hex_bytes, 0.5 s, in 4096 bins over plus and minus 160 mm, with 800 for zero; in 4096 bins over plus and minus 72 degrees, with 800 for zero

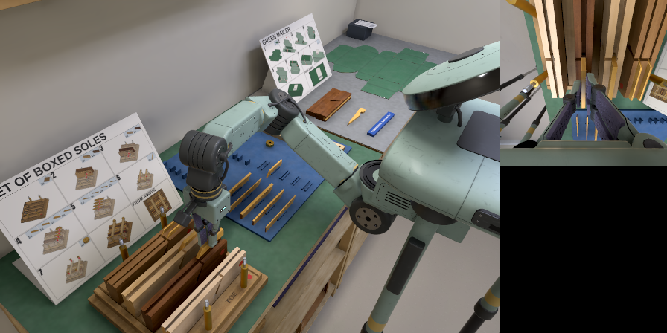R -70 674 558, 1 100 1, -81 0 59, 6. Base. Camera 831, 2 64 77, 100 -3 0

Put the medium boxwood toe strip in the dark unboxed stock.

8087FD8447FD804800FEF800800800
